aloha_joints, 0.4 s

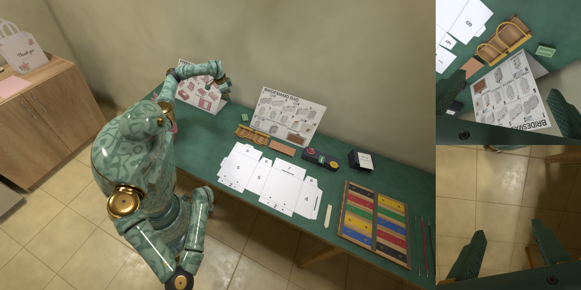R joints 81 42 -83 135 116 -118 130, 341 -142 124, 2 1 -100, 0 100 1, 58. L joints 102 100 -65 120 126 -112 68, 388 497 333, 44 9 -90, -20 98 0, 104. Torso joints 305. Base. Camera 418 -491 1109, -5 62 -78, 99 13 3
[1.779, 1.740, -1.141, 2.086, 2.206, -1.961, 1.185, 0.95, 1.406, 0.740, -1.442, 2.352, 2.018, -2.051, 2.276, 0.53, 0.305, 0.000, 0.000, 0.000]

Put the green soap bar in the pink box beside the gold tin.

[1.735, 1.761, -1.274, 1.942, 2.039, -1.724, 0.918, 0.95, 1.406, 0.740, -1.442, 2.352, 2.018, -2.051, 2.277, 0.53, 0.305, 0.000, 0.000, 0.000]
